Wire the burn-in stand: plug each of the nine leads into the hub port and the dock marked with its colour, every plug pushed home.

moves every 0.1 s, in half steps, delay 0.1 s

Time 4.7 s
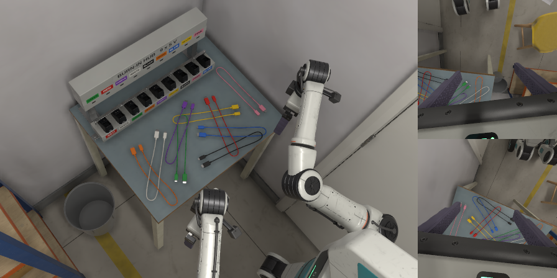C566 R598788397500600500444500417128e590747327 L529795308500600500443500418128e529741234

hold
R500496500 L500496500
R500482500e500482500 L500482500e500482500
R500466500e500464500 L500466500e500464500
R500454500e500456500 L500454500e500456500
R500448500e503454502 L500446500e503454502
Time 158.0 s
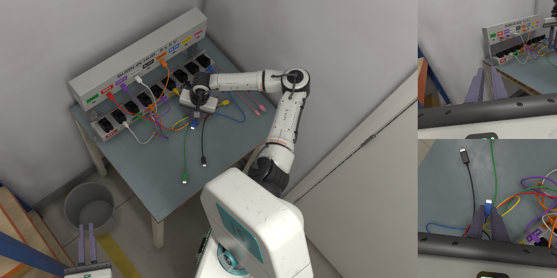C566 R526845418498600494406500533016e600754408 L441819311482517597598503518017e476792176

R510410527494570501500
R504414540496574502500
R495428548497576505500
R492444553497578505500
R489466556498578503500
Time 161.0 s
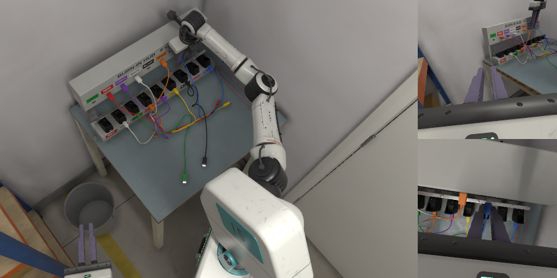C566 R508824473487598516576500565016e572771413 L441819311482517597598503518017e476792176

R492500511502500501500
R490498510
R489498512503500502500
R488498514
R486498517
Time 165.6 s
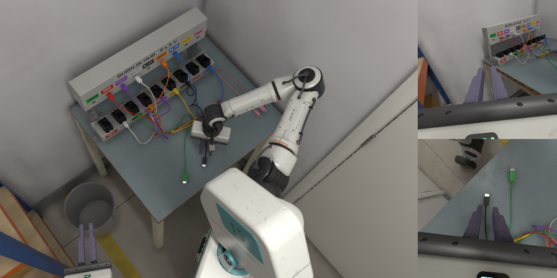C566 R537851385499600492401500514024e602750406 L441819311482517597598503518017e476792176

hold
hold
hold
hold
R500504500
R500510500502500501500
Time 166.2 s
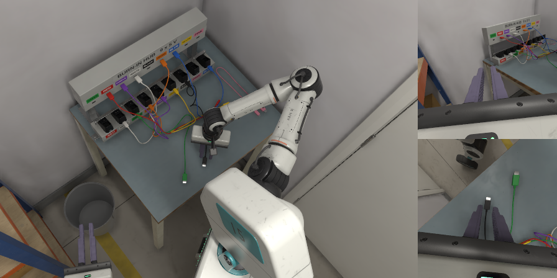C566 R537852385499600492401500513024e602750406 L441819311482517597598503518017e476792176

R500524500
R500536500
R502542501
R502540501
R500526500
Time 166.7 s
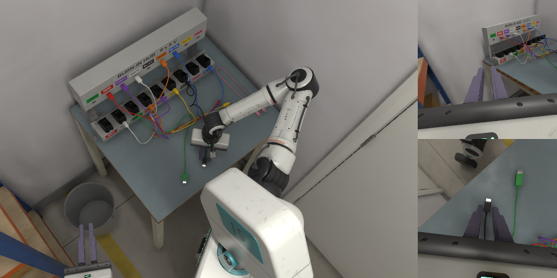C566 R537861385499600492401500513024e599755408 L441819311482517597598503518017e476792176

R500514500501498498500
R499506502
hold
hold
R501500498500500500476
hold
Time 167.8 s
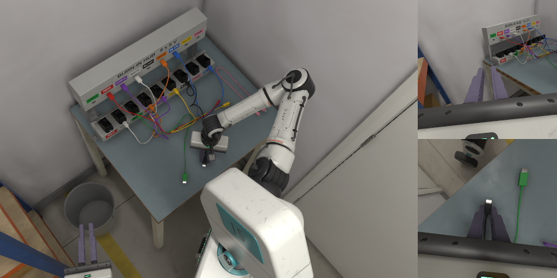C566 R537864385500600493401500512016e598757409 L441819311482517597598503518017e476792176

hold
R500494500
R500486500
R499474502500504500500
R495466507500508500500
R485468521500522500500
R473474538500540500500
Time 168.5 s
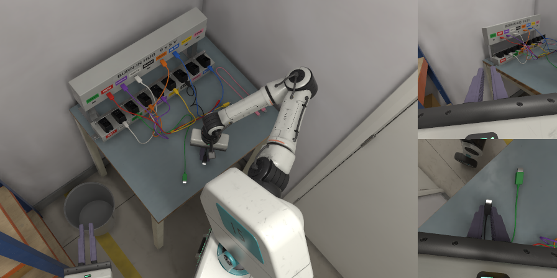C566 R536858386499600493402500517016e600753408 L441819311482517597598503518017e476792176

R458470556500560500500
R450460567500574500500
R445444574502578501500
R445432574502580501500
R445428574500580500500
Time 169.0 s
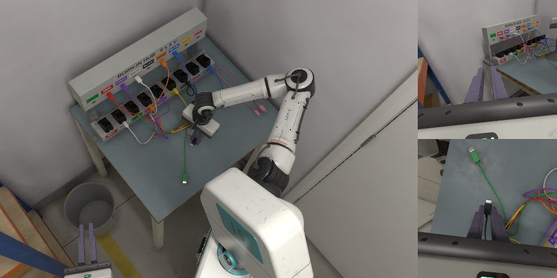C566 R524846403495600495431500572016e598756409 L441819311482517597598503518017e476792176

R445428574500580500500
R445426574502580501500
R445428574503580500500
R445434574501582498500
R445444574501582498500e423530512
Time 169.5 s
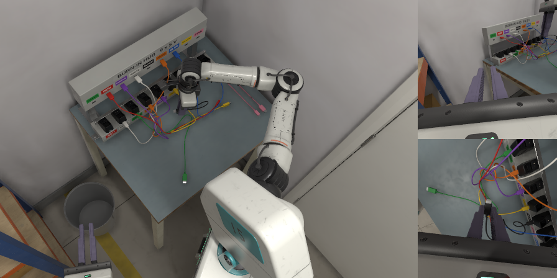C566 R508826423493600499500501600016e585766412 L441819311482517597598503518017e476792176

R445464574503580500500e421520508
R445480574504578501500e420522502
R450496567503572500500
R454504561503560500500
R464512551503540500500
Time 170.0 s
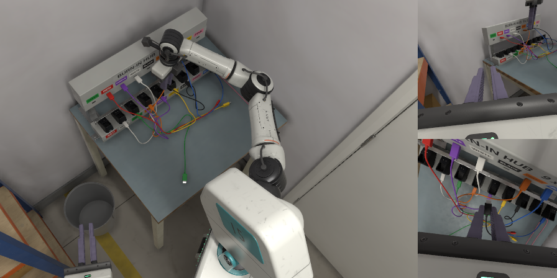C566 R494819442495600503566501575016e563771412 L441819311482517597598503518017e476792176

R472518539504520501500
R476522530
R481520523
R487514518502500501500
R493506510
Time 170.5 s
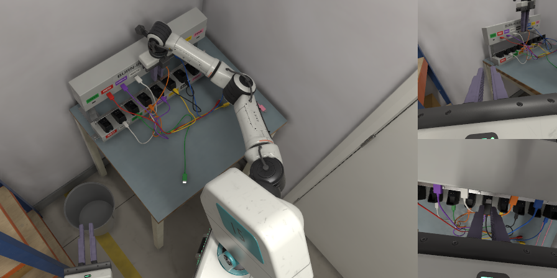C566 R487823451496600505576500565016e554772411 L441819311482517597598503518017e476792176

R498502503
hold
hold
hold
R497500505
R493500510
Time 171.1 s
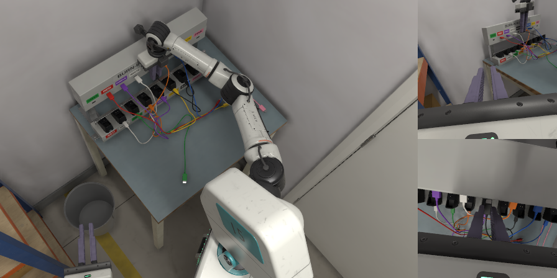C566 R487824452495600506576500565016e553772410 L441819311482517597598503518017e476792176

R491500509
R491500509
R492500511
R492500511
R491500509502500501500
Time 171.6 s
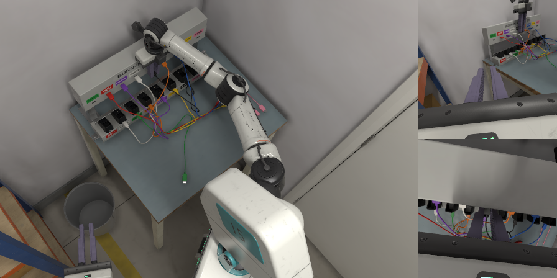C566 R484824455495600505576500565016e548771409 L441819311482517597598503518017e476792176

R490500510503500502500
R489500512
R488500514
R486500517
R487500515505500503500
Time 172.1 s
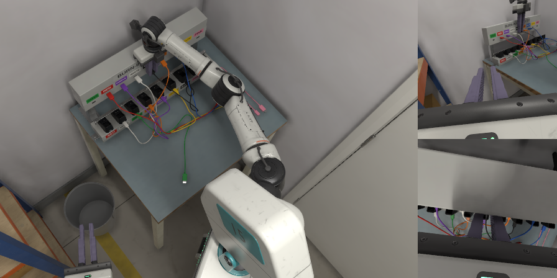C566 R483824456496600505576500565016e545770408 L441819311482517597598503518017e476792176

R487500515
hold
hold
R493500510504500505500
R497500505502500504500
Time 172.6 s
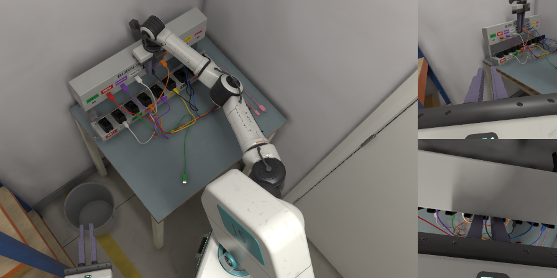C566 R483824456496600505576500565016e545770408 L441819311482517597598503518017e476792176

R500500500502500501500
R501500498
R502500497500500500500
hold
hold
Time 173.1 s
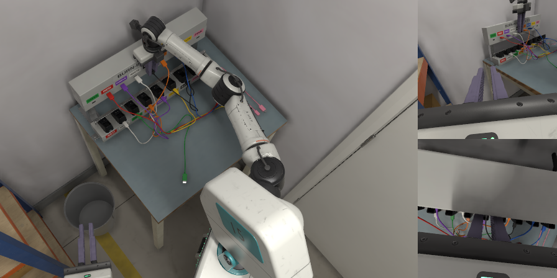C566 R483824456495600506576500564016e546770409 L441819312482517597598503518017e476792176

R500500500500500500500
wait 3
R501500498500500500510
R504500498498500499500
hold
hold
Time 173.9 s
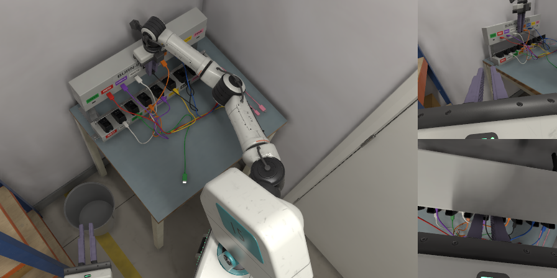C566 R483824456495600506576500565016e546770409 L441819312482517597598503518017e476792176

hold
hold
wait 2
R501498498
R502494497
R506486495
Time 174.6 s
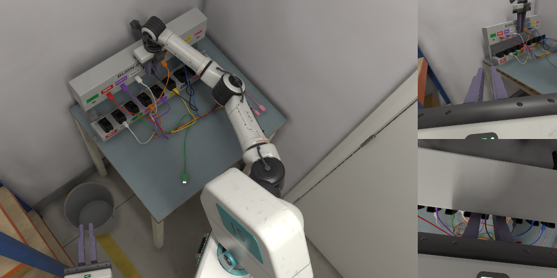C566 R484824456496600505576500565026e547770409 L441819311482517597598503518017e476792176

R511476491
R523470489499506502500
R541474490498520503500
R564484496496534502492
R588494501495548504500
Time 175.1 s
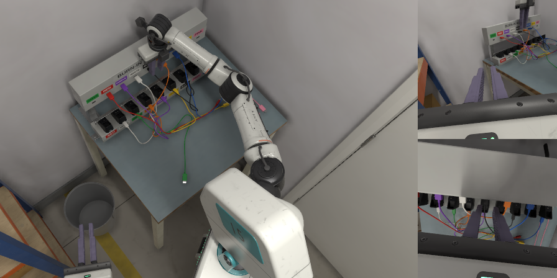C566 R491817453495600505583501556026e558770412 L441819311482517597598503518017e476792176

R605500504495560507500
R613500507496566509500
R616498506496566509500
R616498506497566508500
R613500507497566508500
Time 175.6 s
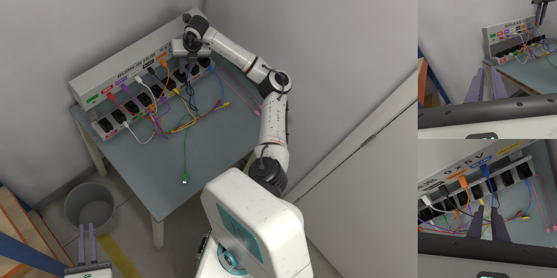C566 R520817455491599507600509502018e593760410 L441819312482517597598503518017e476792176

R611500505499564509500
R601502506500558507500e580430453
R581512503501546506500
R554532504500532503500
R528560502500516500500
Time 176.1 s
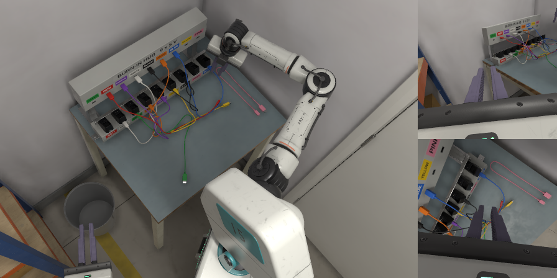C566 R546819456489599513586516452018e612743400 L441819311482517597598503518017e476792176

R509586501
R500604500
R500606500
R500592500
R500570500
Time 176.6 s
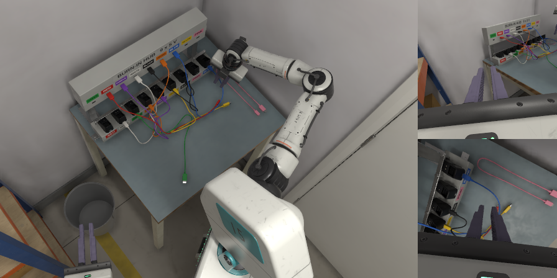C566 R548844456490599513584516448018e607748404 L441819311482517597598503518017e476792176

R501542498
R500518500
R502506501
hold
hold
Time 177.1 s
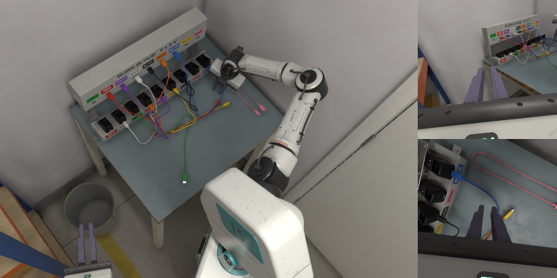C566 R548852456489599513584516449018e605749405 L441819311482517597598503518017e476792176

hold
hold
hold
R499498502
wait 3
R497502500502500501500
R494506501500500503500
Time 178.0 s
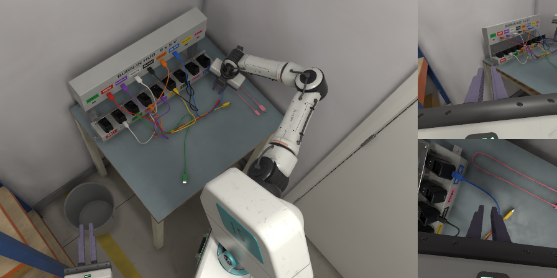C566 R548852457489598514584516449018e605749405 L441819311482517597598503518017e476792176

R493516503500500503500
R492528501502500504500
R493536500
R498534499
R504522498
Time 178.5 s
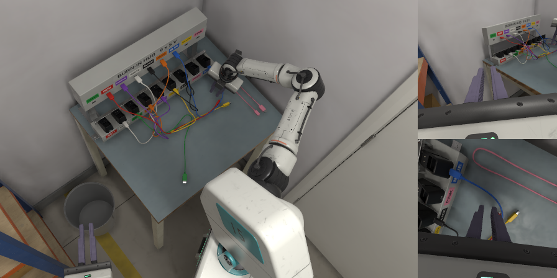C566 R546859457487598514584519449018e603752406 L441819311482517597598503518017e476792176

R508510496
R517504490
R524502487
R525500486
R521500488e517492490
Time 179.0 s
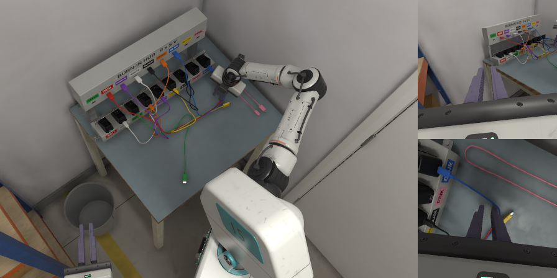C566 R551861454487598515584519449018e605749405 L441819311482517597598503518017e476792176

R513506489e508500496
R503510492
R495514487
R489516480
R489512477
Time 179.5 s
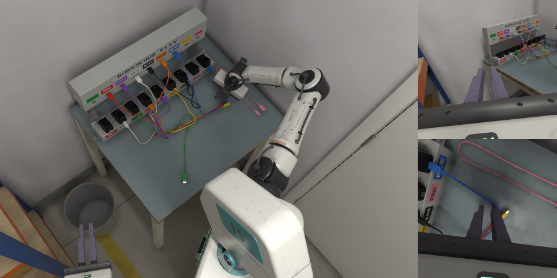C566 R551863451487598515584519449018e606750405 L441819311482517597598503518017e476792176

R488504479
R490500486
R496500492
R498500496
hold
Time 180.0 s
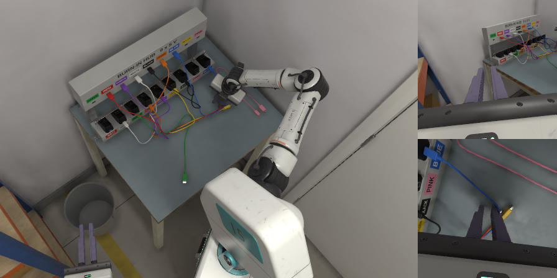C566 R549864448487598515584519449018e605749405 L441819311482517597598503518017e476792176

hold
hold
hold
hold
R496500502
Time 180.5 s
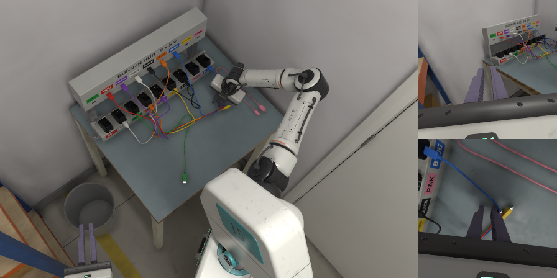C566 R549864448487598515584519449018e605750405 L441819311482517597598503518017e476792176

R495498504
R492490504
R491480506
R493466503
R498456499
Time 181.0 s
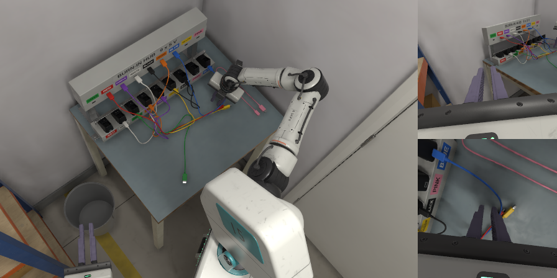C566 R547859449487598515584519449018e606749404 L441819311482517597598503518017e476792176

R507460490
R510472483
R509488484
R505496489
R505500493
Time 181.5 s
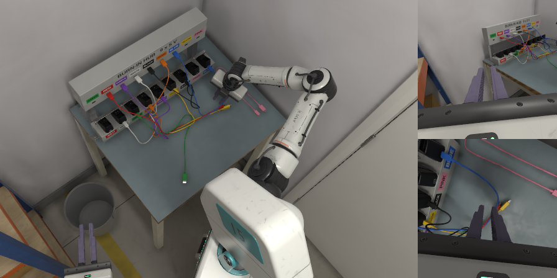C566 R549853445487598515584519449018e609744401 L441819311482517597598503518017e476792176

hold
hold
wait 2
R499500502498500499500
R499500504497502493500
R500502510492506484500
